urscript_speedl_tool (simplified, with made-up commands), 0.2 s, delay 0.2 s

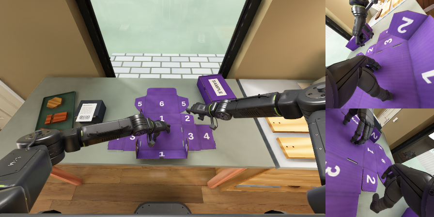R 169 625 435, -2 97 24, -86 -14 49, 29, tips 13 11 90, 13 68 91, 6 37 63, -8 34 56, -18 33 50. L -6 646 331, 1 100 0, -82 1 -58, 69, tips 13 2 104, 18 -78 106, 3 -82 105, -10 -81 102, -23 -81 89. Base. Head 0 52. Camera 1520, 0 79 61, 100 0 0

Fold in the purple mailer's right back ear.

right: speedl(in_tool([0.000, -0.002, 0.000, 0.00, 0.00, 0.00]), a=5)
right: rq_move(164)
right: set_thumb([0.000, 0.000, 0.000])
right: set_index([0.000, 0.000, 0.000])
right: set_middle([0.000, 0.000, 0.000])
right: set_ring([0.000, 0.000, 0.000])
right: set_little([0.000, 0.000, 0.000])
left: speedl(in_tool([0.002, -0.001, -0.001, 0.00, 0.00, 0.00]), a=5)
left: rq_move(81)
left: set_thumb([0.001, 0.007, 0.000])
left: set_index([0.000, -0.005, 0.000])
left: set_middle([0.001, -0.005, 0.000])
left: set_ring([0.000, 0.000, 0.000])
left: set_little([0.000, 0.000, 0.000])
set_base([0.000, 0.000, 0.00])
set_head([0.00, 0.00])
